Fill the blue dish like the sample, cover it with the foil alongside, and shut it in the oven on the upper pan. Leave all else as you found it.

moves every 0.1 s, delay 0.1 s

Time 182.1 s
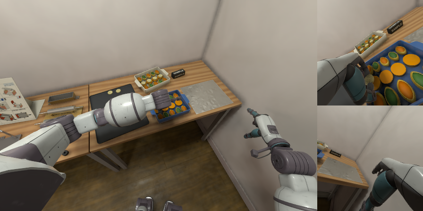C553 R621648332509583556514444581086t521486652i522630653m509554593e603641169 L498671372500600500538500407017t524468633i526417635m509446584e400623308 E509553

L500514500
L500512500
L500507500
hold
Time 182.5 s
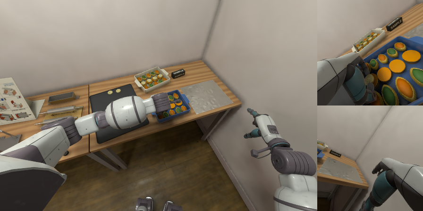C553 R622647332509583556514444581086t521486652i522630653m509554593e603641169 L498677372500600500538500407017t524468633i526417635m509446584e400625306 E509553

hold
Lt500499500m500500501
Li500501500m500500501
Lt500501500i500499500m500500499
Lm500500499
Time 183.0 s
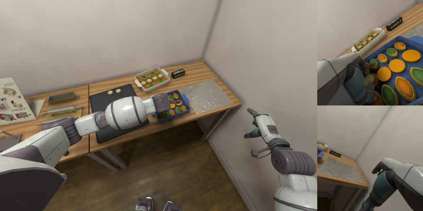C553 R622647332509583556514444581086t521486652i522630653m509554593e603641169 L498677372500600500538500407017t524468634i525416636m509446585e400625306 E509553

Lt500501500i500499500
Lt500501500i500499500
Lt500504500i499497499
hold
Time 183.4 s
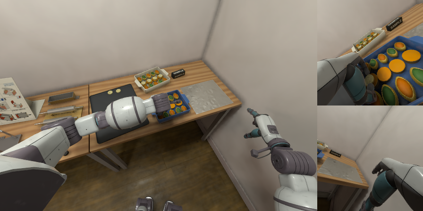C553 R622647332509583556514444581086t521486652i522630653m509554593e603641169 L498677372500600500538500407019t524470634i525415636m509446584e400625306 E509553

Lt500502500i500497500m500500502
Lt500499499m500500504
L500498500m500500506
L500487500t500499500m500500505
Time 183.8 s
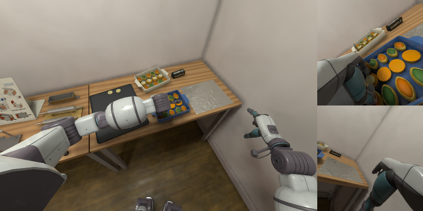C553 R622647332509583556514444581086t521486652i522630653m509554593e603641169 L498677372500600500538500407023t524472633i525412635m509446587e400625306 E509553

L498475501m500500504e497491508
L491466502e490486509
L480465504e482483505
L464478507e469483496
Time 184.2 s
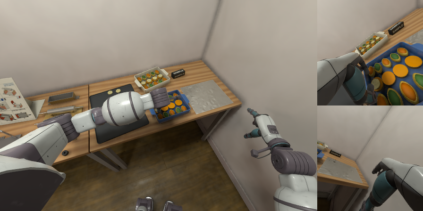C553 R621647332509583556514444581086t521486652i522630653m509554593e602641169 L496666372500600500538500407023t524472633i525411635m509446592e398622308 E509553

L450492510m500500501e459481487
L443502510e454481481
L442501511e454478480
L443503511e457477479
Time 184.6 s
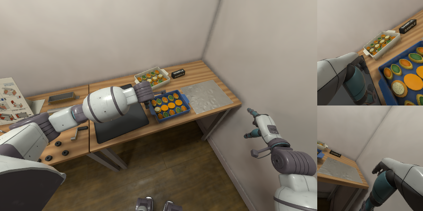C553 R622647332509583556514444581086t521486652i522630653m509554593e603641169 L476662376500600500538500407023t524472633i525411635m509446593e383614304 E509553

L444503511e459475478
L444503511e462474478
L444508510e465475478
L447514510e471479479
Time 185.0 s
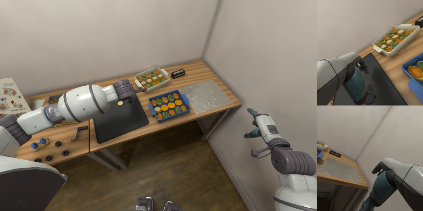C553 R622648332509583556514444581086t521486652i522630653m509554593e603641169 L452664380500600500538500407023t524472633i525411635m509446593e366604295 E509553

L452518510e477483481
L464520507
L476516505
L489509502
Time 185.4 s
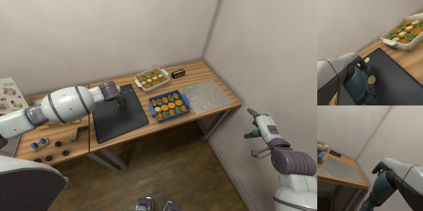C553 R622647332509583556514444581086t521486652i522630653m509554593e603641169 L434671384500600500538500407023t524472633i525411635m509446593e356597287 E509553

hold
hold
hold
L499505505t500502500i499499500
L497510510t500504500i499497500
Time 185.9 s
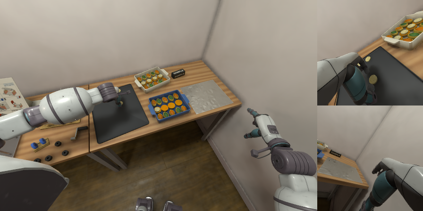C553 R621647332509583556514444581086t521486652i522630653m509554593e603641169 L432673384500600500538500407023t524472633i525411635m509446593e355596286 E509553

L497513509
L498513506
L500513502
L500513500
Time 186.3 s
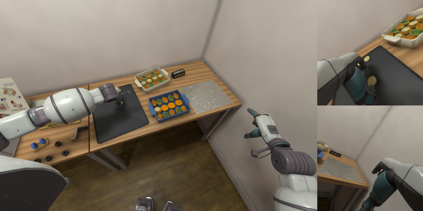C553 R622647332509583556514444581086t521486652i522630653m509554593e603641169 L431677387500600500538500407028t524475633i525409635m509446593e357599286 E509553

L500513499
L500513500
L500508500
hold
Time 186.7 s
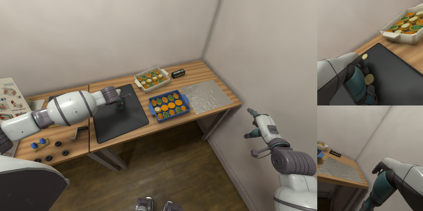C553 R622647332509583556514444581086t521486652i522630653m509554593e603641169 L431683387500600500538500407028t524475633i525409635m509446593e358601286 E509553

hold
Lt500496500i500503501
Lt500495500i500504501
Lt500495500i500505501
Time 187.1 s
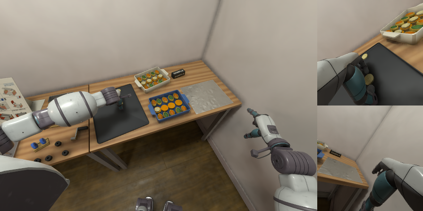C553 R621648332509583556514444581086t521486652i522630653m509554593e603641169 L431683388500600500538500407025t524474633i525410635m509446593e358601286 E509553

Lt500497500i500505501
Lt500498500i500505501
Lt500498500i501505501
Lt500502500i500501500
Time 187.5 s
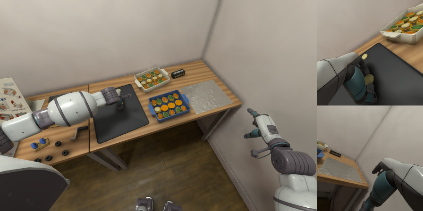C553 R621648332509583556514444581086t521486652i522630653m509554593e603641169 L431683388500600500538500407018t524470634i525416635m509446593e358601286 E509553

Lt500500499i500501499m500500498
Lt500498499i500502499m500501496
hold
L500495500t500497499i500503500m500500496
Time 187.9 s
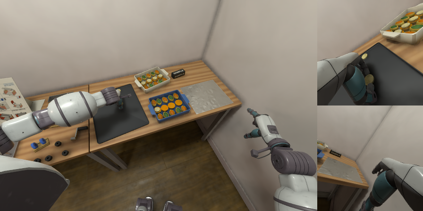C553 R621647332509583556514444581086t521486652i522630653m509554593e603641169 L431683387500600500538500407018t524469633i526417634m509446590e358601286 E509553

L500484500m500500496e496490503
L501470500t500497499i500504499m500500496
L503460499m500500496
L513462497
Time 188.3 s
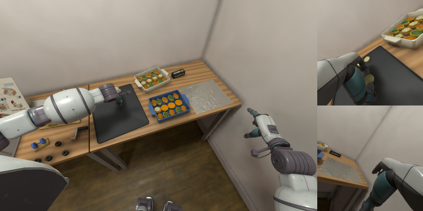C553 R622647332509583556514444581086t521486652i522630653m509554593e603641169 L431675387500600500538500407016t524468633i526417635m509446585e357598287 E509553

L528469496m500499497
L541481494e518511518
L549492493e526519521
L553498493e531524522
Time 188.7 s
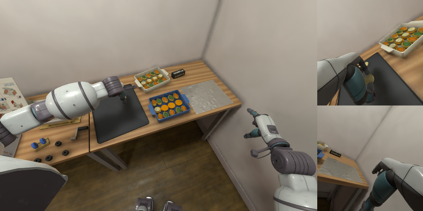C553 R622648332509583556514444581086t521486652i522630653m509554593e603641169 L444663386500600500538500407017t524468633i526417635m509445582e359598291 E509553

L554501492e535525522
L554500492e537523521
L554499492e539522520
L554501492e540522520
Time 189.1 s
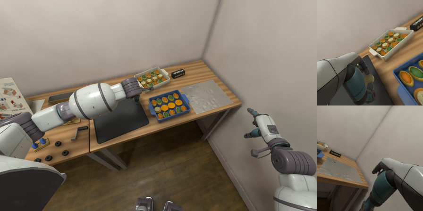C553 R622647332509583556514444581086t521486652i522630653m509554593e603641169 L466663383500600500538500407017t524468633i526417635m509445582e373608300 E509553

L553501492e542521519
L553500492e543519518
L553499492e545516517
L552504491e545515515
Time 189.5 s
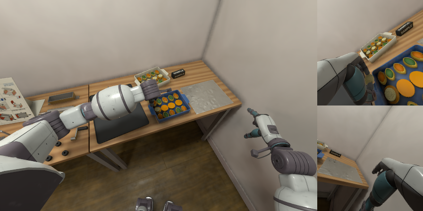C553 R622647332509583556514444581086t521486652i522630653m509554593e603641169 L489663379500600500538500407017t524468633i526417635m509445582e390616308 E509553

L550508492e543515511
L542510494e537513508
L530510495e527509504
L517508497
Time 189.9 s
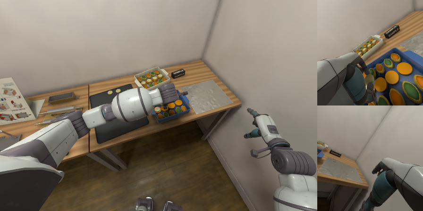C553 R621648332509583555514444582086t521486652i522630653m509554593e602641169 L508666376500600500538500407017t524468633i526417635m509445582e408623313 E509553

hold
hold
hold
hold
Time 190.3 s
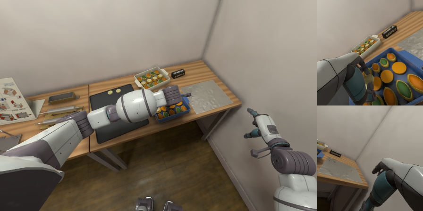C553 R622648332509583556514444581086t521486652i522630653m509554593e603641169 L511668376500600500538500407017t524468633i526417635m509445582e412624314 E509553

L500508501
L500515501
L500518501
L500515501
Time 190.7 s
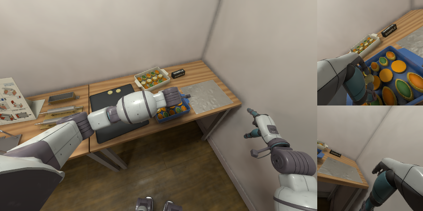C553 R622648332509583556514444581086t521486652i522630653m509554593e603641169 L511672376500600500538500407017t524468633i526417635m509445582e412625313 E509553

L500514500
L500513499
L500508500
Le499498502
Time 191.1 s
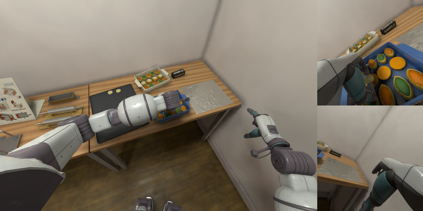C553 R622648332509583556514444581086t521486652i522630653m509554593e603641169 L511678376500600500538500407017t524468633i526417635m509445582e413627311 E509553

hold
Lt500499500m500499499
hold
Li500503499m500500501
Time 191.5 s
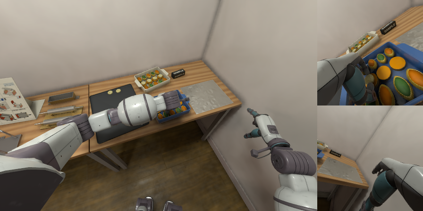C553 R622648332509583556514444581086t521486652i522630653m509554593e603641169 L511678376500600500538500407017t524468633i526417635m509445581e412626311 E509553

Lt500499500i500501500m500501501
Lt500500499i500499500
Lt500501499
Li500499500
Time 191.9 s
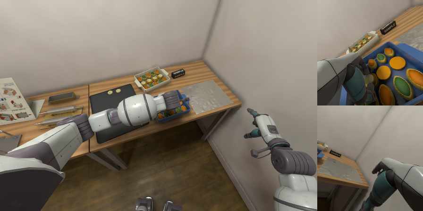C553 R622647332509583556514444581086t521486652i522630653m509554593e603641169 L511678376500600500538500407018t524469633i525416635m509445582e412626311 E509553

Lt500502500i500499500
Lt500503500i500497499
Lt500504500
Li500498500
